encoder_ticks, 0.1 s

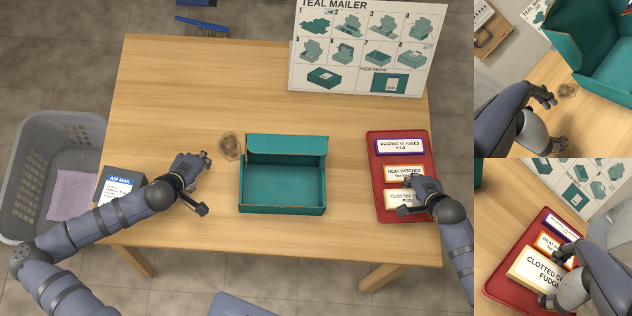R joints 13 68 -20 99 59 -51 15, 524 -440 791, 1 0 -100, 100 7 1, 53, tips 15 13 125, 24 80 126, 6 80 125, -10 40 61, -20 39 55. L joints 60 54 -72 119 39 -56 47, 535 148 857, 16 -7 -98, -90 41 -17, 55, tips 15 -12 124, 24 -81 125, 6 -82 125, -10 -40 66, -22 -39 60. Torso joints 626. Base. Camera 55 11 2124, 39 3 -92, 5 -100 -1
2195,2825,1822,3176,2721,1463,2220,53,15,13,125,24,80,126,6,80,125,-10,40,61,-20,39,55,2727,2666,1228,3402,2495,1411,2579,55,15,-12,124,24,-81,125,6,-82,125,-10,-40,66,-22,-39,60,626,0,0,2048

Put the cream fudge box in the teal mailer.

2180,2833,1835,3277,2654,1426,2333,38,15,23,124,23,74,125,6,74,124,-10,40,58,-20,39,54,2727,2667,1228,3402,2495,1411,2579,54,15,-13,124,24,-81,125,6,-82,125,-10,-40,66,-21,-39,60,626,0,0,2048
